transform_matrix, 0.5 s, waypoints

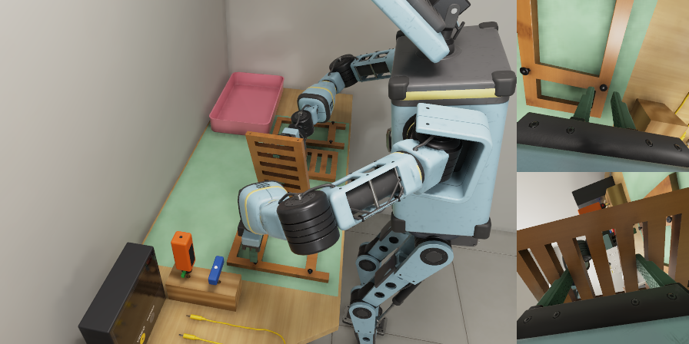R 393 92 210, 10 98 -16, -14 -15 -98, 102. L 400 313 63, -1 0 -100, -9 100 0, 30. Base. Camera 163 1034 992, 23 -73 -64, -95 -30 0
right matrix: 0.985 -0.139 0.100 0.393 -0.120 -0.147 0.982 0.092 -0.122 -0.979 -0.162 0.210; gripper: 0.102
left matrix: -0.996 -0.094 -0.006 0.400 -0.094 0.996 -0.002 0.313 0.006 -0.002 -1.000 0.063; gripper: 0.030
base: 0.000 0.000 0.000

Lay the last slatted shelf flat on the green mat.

right matrix: 0.895 -0.376 0.239 0.395 -0.363 -0.305 0.881 0.075 -0.259 -0.875 -0.409 0.219; gripper: 0.066
base: 0.000 -0.001 0.000
